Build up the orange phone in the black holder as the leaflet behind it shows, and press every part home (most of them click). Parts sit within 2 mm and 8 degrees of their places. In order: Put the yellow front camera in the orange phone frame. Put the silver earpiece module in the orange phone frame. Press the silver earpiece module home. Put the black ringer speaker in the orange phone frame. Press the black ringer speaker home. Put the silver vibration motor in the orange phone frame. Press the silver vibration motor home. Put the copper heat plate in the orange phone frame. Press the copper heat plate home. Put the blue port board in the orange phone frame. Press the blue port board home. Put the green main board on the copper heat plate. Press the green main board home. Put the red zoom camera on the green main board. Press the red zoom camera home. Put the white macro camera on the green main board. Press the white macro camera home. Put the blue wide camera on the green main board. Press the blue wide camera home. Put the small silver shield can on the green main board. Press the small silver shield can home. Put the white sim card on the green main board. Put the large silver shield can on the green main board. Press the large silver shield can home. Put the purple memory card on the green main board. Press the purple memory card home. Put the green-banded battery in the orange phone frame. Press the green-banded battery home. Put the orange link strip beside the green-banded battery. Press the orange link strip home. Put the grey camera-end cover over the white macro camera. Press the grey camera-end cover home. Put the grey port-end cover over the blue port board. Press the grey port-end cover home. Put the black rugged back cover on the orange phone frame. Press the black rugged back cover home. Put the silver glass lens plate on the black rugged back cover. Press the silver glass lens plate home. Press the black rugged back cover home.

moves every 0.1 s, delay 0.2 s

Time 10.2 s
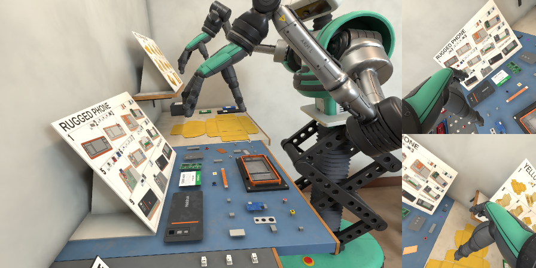C519 R496510475501600500401501511096t515488623i521606624m504606625r487607622l472604602e553488547 L508527372499600500599501489096t515512623i521394624m504394625r487393622l472396602e588539354

hold
R501496500e502492500 L501496500
R501488500e506481501 L501488500e502488499
R502477500500500501500e509469500 L501478500500500501500e504478498
R502472500e510465499 L502472500e504472498
R502473500e510466498 L502473500e503471498
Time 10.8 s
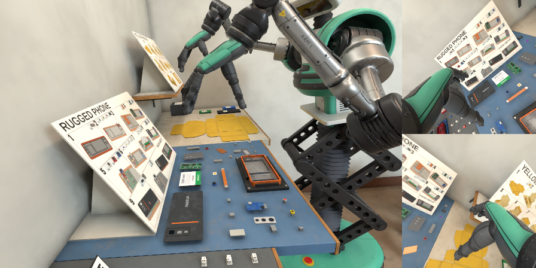C519 R497505475500600500401500511096t515488623i521606624m504606625r487607622l472604602e555481547 L508522372499600500599501489096t515512623i521394624m504394625r487393622l472396602e589535353

R500477500e508469498 L500477500e503473498
R498483500e507474498 L498483500e504476499
R498492501500500499500e505480499 L498491500500500499500e506483501
R499498500 Le504491501
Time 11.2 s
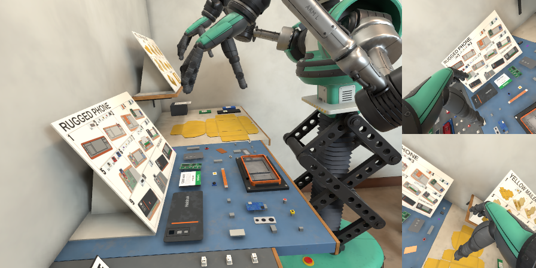C519 R497495475500600500401500511096t515488623i521606624m504606625r487607622l472604602e559468546 L509512372499600500599501489096t515512623i521394624m504394625r487393622l472396602e590524352

hold
hold
R499498500
L500499500
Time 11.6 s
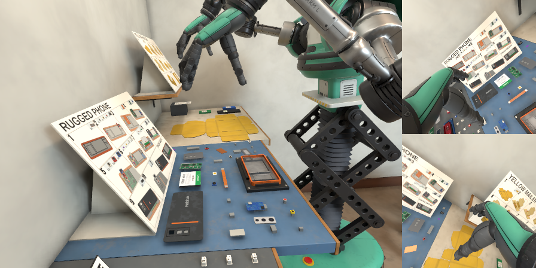C519 R497495475501600500401501511096t515488623i521606624m504606625r487607622l472604602e559466546 L509512372500600500599500488096t515512623i521394624m504394625r487393622l472396602e591521353

Lm500501500
Li498500500m500515500r500508501l500501501
Li496500500m500547485r500538496l502520507
Li495500500m501555465r502563471l505552498
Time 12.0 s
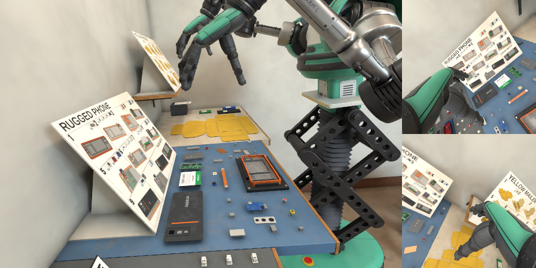C519 R496495475501600500401501511096t515488623i521606624m504606625r487607622l472604602e559466546 L509512372499600500599501488096t515512623i521394624m504398625r487395622l472396602e591521353

Lm502541453r502553450l507562471
Li498500500m502517465r502526452l505540452
Lr501504474l502513464
Ll500500483
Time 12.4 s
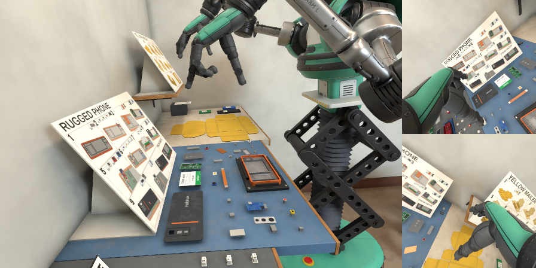C519 R496495475501600500401501511096t515488623i521606624m504606625r487607622l472604602e559466546 L508512372499600500599501489072t515512623i516396624m506455580r489460576l479462578e591521353

Lm500500498r500499497
Rm500499500 Lm500500499r500500498l500499497
Ri498500500m500485500r500492501l500499501
Ri496500500m500453485r500462496l502480507
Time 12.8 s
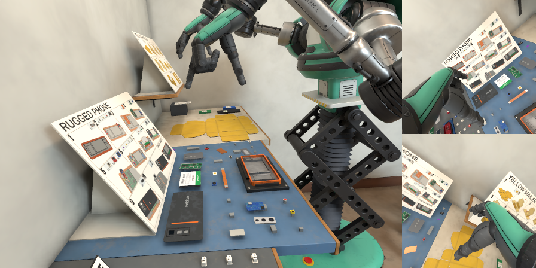C519 R496495475501600500401501511096t515488623i521606624m504606625r487607622l472604602e559466546 L509512372499600500599501488072t515512623i515394624m506456574r490460567l478461561e591521353

Ri495500500m501445465r502437471l505448498
Rm502459453r502447450l507438471 Ll501500500
Ri498500500m502483465r502475452l505460452
Rl502487464
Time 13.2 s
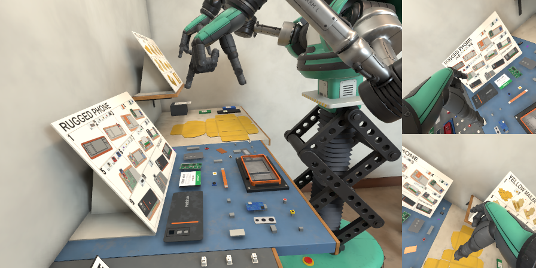C519 R496495475501600500401501511073t515488623i516604624m505548592r489544594l477551599e559466546 L509511372499600500599501488072t515512623i515394624m506456574r490460566l478461560e591521353

Rm501499495r501500492l500500483
Rr501500498
R501500500m500500499r500500498l500501497
R502502496497500499500
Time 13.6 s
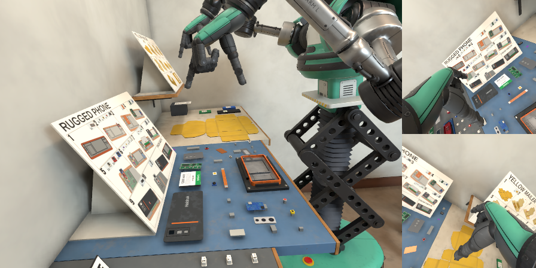C519 R496495475501600500401501511072t515488623i515605624m506544575r490540568l478538561e559466546 L509511372499600500599501488072t515512623i515394624m506456574r490460566l479461560e591521353

R505506490493499497500
R508510483487499494500
R512513476481499491500l501500500e498513505
R517514469475500488500e499515507
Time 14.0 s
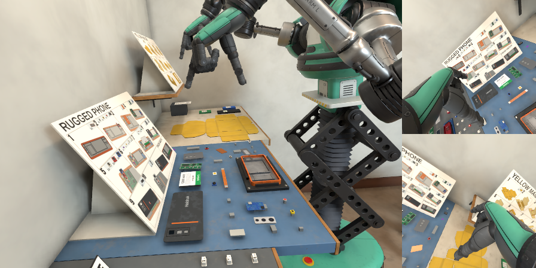C519 R499497471505599491401506510072t515488623i515606624m506544574r490540566l478539560e559468547 L509511372499600500599501488072t515512623i515394624m506456574r490460566l479461560e591521353

R521512464470501485500e499522509
R526506460465503481500e498528508
R530498458460505476500e499533509
R531488460456507471500e501536510
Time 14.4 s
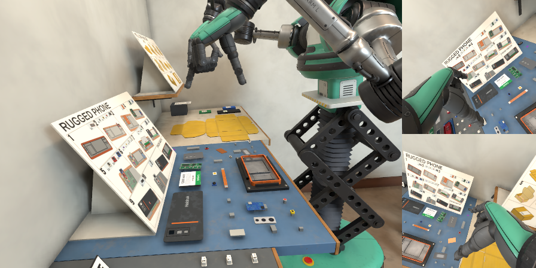C519 R508501455525585453405530504072t515488623i515606624m506544574r490540566l479539560e558476549 L509512372499600500599501488072t515512623i515394624m506456574r490460566l479461560e591522353

R529477465453509465500e505539513
R524465474450512459500e508542513
R516454486449514453500e511545513
R505447502448514447500e515547513
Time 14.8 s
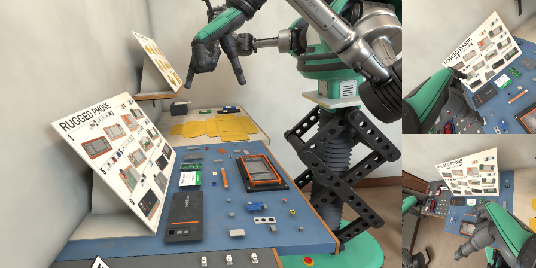C519 R520490439543524413429568484072t515488623i515606624m506544574r490540566l479539560e559491554 L508511372499600501599501488072t515512623i515394624m506456574r490460566l479461560e591521353

R490447520447514441500e519548513
R475453539447513436500e524549513
R462466557447512433500e529549512
R453484571446511430500e533547512
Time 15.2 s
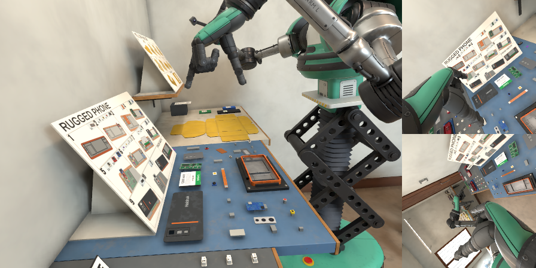C519 R516466446506438422486577438072t515488623i515606624m506544574r490540566l479539560e566509560 L509512372499600501599501488072t515512623i515394624m506456574r490460566l479461560e591522353

R448508581446509428500e538544511
R449534586445507428500e541542510
R456556586445506429500
R468577580445506430500
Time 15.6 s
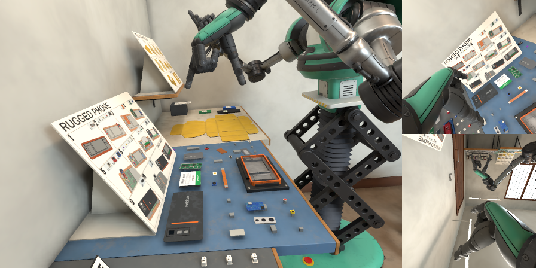C519 R492467478425438477523508403072t515488623i515606624m506544574r490540566l479539560e580525566 L509511372499600501599501488072t515512623i515394624m506456574r490460566l479461560e591521353

R484591571445508432500
R501599562447510434500
R514594555452513439500
R521576550461516448500e535509505
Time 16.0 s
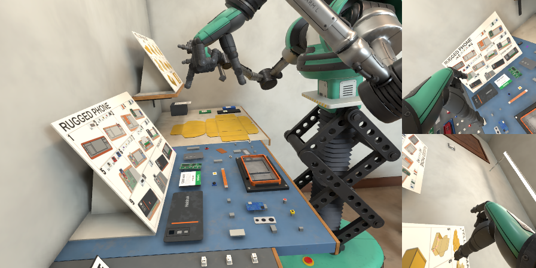C519 R483505508403525502481434427072t515488623i515606624m506544574r490540566l479539560e599536570 L508511372499600501599501488072t515512623i515394624m506456574r490460566l479461560e591522353

R523556548471518457500e525506502
R524539545479517464500e517503502
R526528542485516468500e512501502
R528521537488514471500e509500502
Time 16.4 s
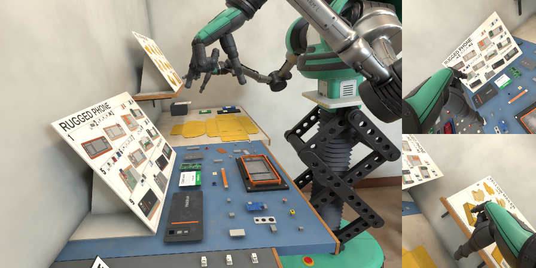C519 R493532528438578497426441467072t515488623i515606624m506544574r490540566l479539560e611539572 L509511372499600501599501488072t515512623i515394624m506456574r490460566l479461560e591522353

R530516532490513474500e507500502
R531514527491511477500e506500502
R531511522492509479500e506500502
R529508518493508481500e505499502
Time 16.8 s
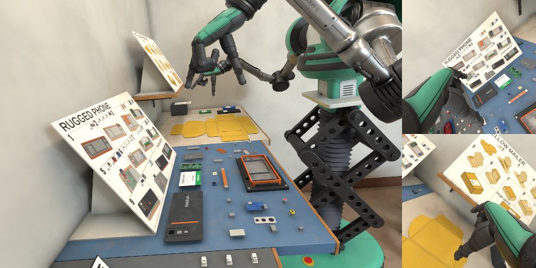C519 R505540541469595493406469489072t515488623i515606624m506544574r490540566l479539560e614539573 L509512372499600501599501488072t515512623i515394624m506456574r490460566l479461560e591522353

R527505515494506483500e503498502
R524504512495505486500e503498502
R520503509497504489500e502499501
R515502507498503491500
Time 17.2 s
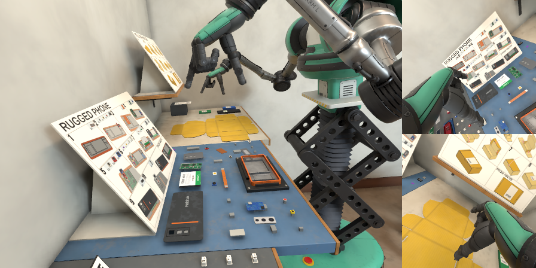C519 R517543547491599486400491499072t515488623i515606624m506544574r490540566l479539560e617539574 L509511372499600500599501488072t515512623i515394624m506456574r490460566l479461560e591522353

R510501504498502494500
R505500503499501497500
hold
hold
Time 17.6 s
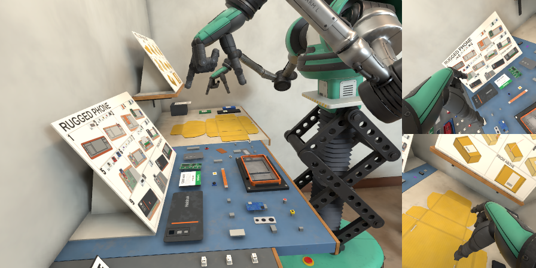C519 R522544549499599484400499503072t515488623i515606624m506544574r490540566l479539560e618539574 L509511372499600500599501488072t515512623i515394624m506456574r490460566l479461560e591522353

hold
Rt500504501i500496501 L500506508501500500500t500496501i500504501
Rt500510501i500491501 L500513517502501500500t500490501i500509501
Rt500511501i500488501 L499522527503502499500t500489501i500512501
Rt500511500i500487496 L499526533503502499500t500489500i500513496
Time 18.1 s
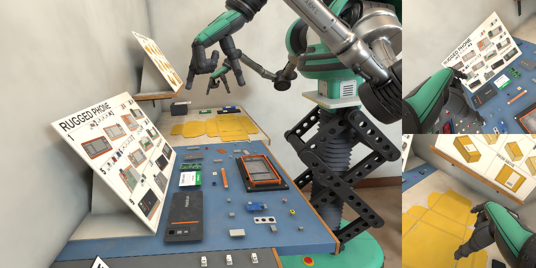C519 R522544549499599484400500503065t515492624i515600625m506544574r490540566l479539560e618539575 L508514375499600502599501488065t515508624i515400625m506456574r490460566l479461560e591523354

Rt500510495i500487489 L499530538504502499500t500490495i500513489
Rt500512488i501486483 L500532541505502499500t500488488i501513483
Rt501512483i501489487 L500533542505503499500t501488483i501511487
Rt501510487i501491494 L499533541504503500500t501490487i501509494
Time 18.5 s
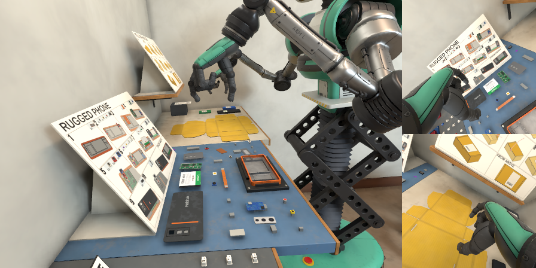C519 R522544549499599484400500503039t515508620i516581614m506544574r490540566l479539560e618539575 L507526390501600507599500485039t515492620i516419614m506456574r490460566l479461560e592530358

Ri500497499 L499532539504503500500t500494493i500503499
Ri500497500 L500529536504502499500i500503500
Rt500502499 L500524530504502499500t500497499i500501499
Rt500503499i501496499m500500499r500500499l500500499 L500518523t500497499i500504498m500500499r500500499l500500499
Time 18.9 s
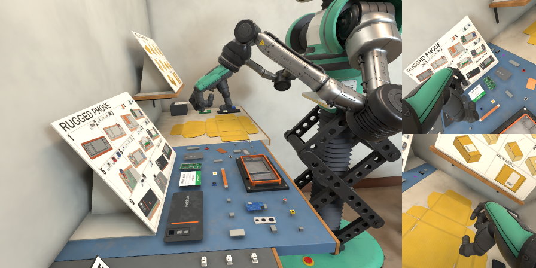C519 R522544549499599484400500503026t516518607i517573608m506544574r490540566l479539560e618539575 L507539406503599512598500481026t516482607i517426608m506456574r490460566l479461560e593536363

Rt500502500i500500499m499500500r501500500l500499500 L500510513502501500500t500498500i500501500m499500500r500499500
Rt500502500i500498499m500499500r501500500l500500499 Lt500499500i500502500m500500499r500499500
Ri499502500m500500501r500500501l501500500 Lt501495499i501505499m500500498r500500498l500500498
Lt500501500i500499500m500500501r500501500l500500501
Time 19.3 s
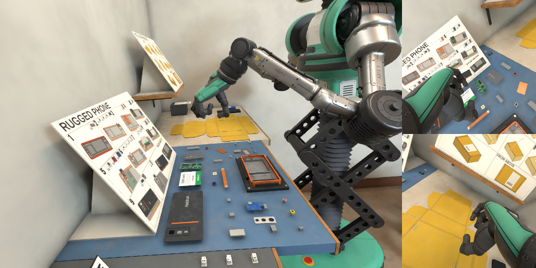C519 R522544549499599484400500503022t516520606i517571607m506543574r491540566l479539559e618539575 L506544413503599515598500480022t516480606i517429607m506456574r490459566l479461559e593539365

Lt500500501m500500501
Lt500501501 B499504501
B498512503
B497522505
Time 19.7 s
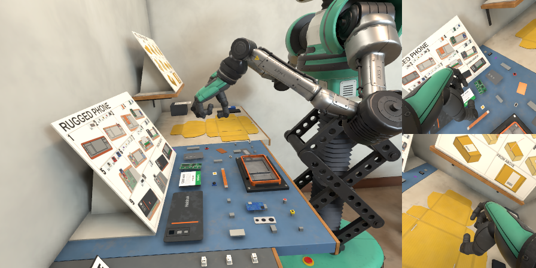C519 R522544549499599484400500503022t516521606i517573607m506544575r490540566l479539559e618539574 L506544412503599515598500480021t516479607i517428607m506456574r490460566l478461560e594539365

B495531508
B493538510
B492544511
B492549512
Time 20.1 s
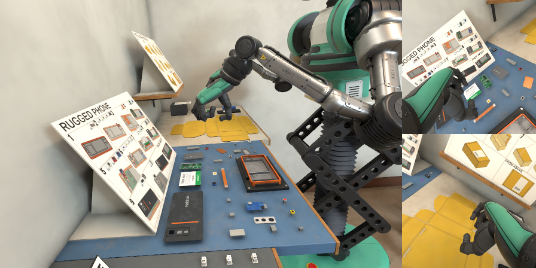C519 R521544535500599484400500501022t516521606i517573607m506544575r490540566l479539559e616539562 L508544398503599515598500482021t517478607i517428607m506456574r490460566l478461560e596539352

B491553513
B491555514
B491555514
R501499499 B491554514
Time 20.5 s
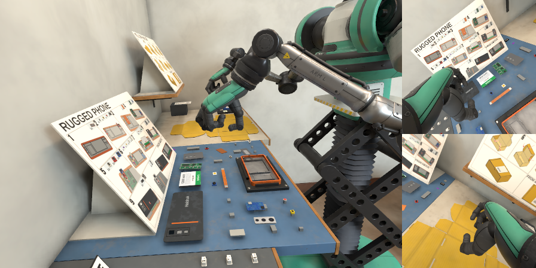C519 R520544510500599484400500497022t516521606i517573607m506544575r490540566l479539559e614539541 L512544373502599515599500486021t517478607i517428607m506456574r490460566l478461560e602539330

B491551513
B492546512
B493539510
B495532508
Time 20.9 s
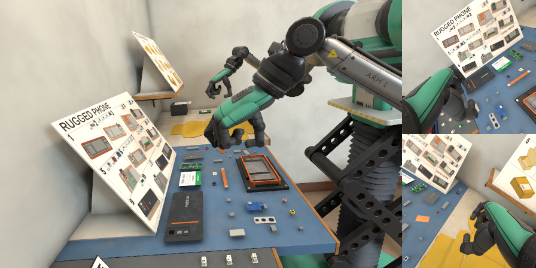C519 R520544484501599484400500493022t516521606i517573607m506544575r490540566l479539559e613539519 L517544347502599516599500489021t517478607i517428607m506456574r490460566l478461560e608539308

B496524506
B498515504
hold
hold
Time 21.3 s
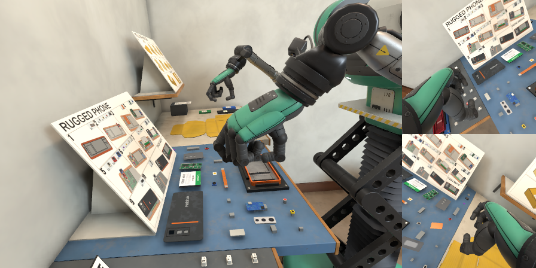C519 R520544472501599485400500491022t516521606i517573607m506544575r490540566l479539559e612539508 L520544334501599516600500491021t517478607i517428607m506456574r490460566l478461560e612539297

hold
hold
hold
R499500491500493500500 L505506501t500499500i500501501
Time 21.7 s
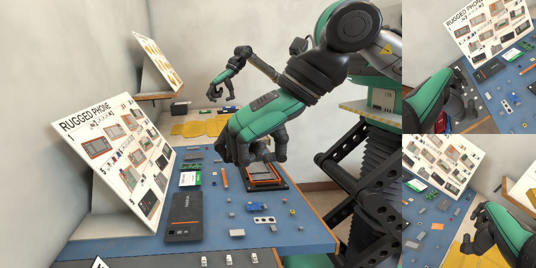C519 R520544472501599484400500491022t516521606i517573607m506544575r490540566l479539559e612539508 L520544335501599515600500491021t517478607i517428607m506456574r490460566l478461560e612539297

R498502486501486500500 L510513506500499500500t501493500i501506501
R497502483501482500500 L516520510500498500500t501489500i501511500
R497502483500481500500 L520524512500497500500t501495498i501505498m500500499l501500499
R497502482500481500500 L525531513500497500500t500503500i500502500m500500501
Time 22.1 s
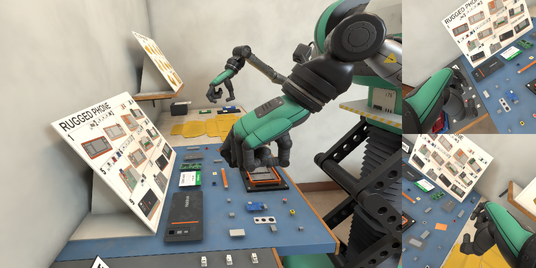C519 R520545468504599486403500476022t516521606i517573607m506544575r490540566l479539559e610538508 L523548336501599516600500493013t517472607i518434608m506456574r490460566l478461560e617540298

R497502481500481500500 L529536515501497500500t500500501i500503500m500500501
R497502481501481500500 L531538517501497500500t500500501
R497502481500482500500 L530537517500496500500t500496500
R498502482500482500500 L527535516500496500500t500496499i500501500
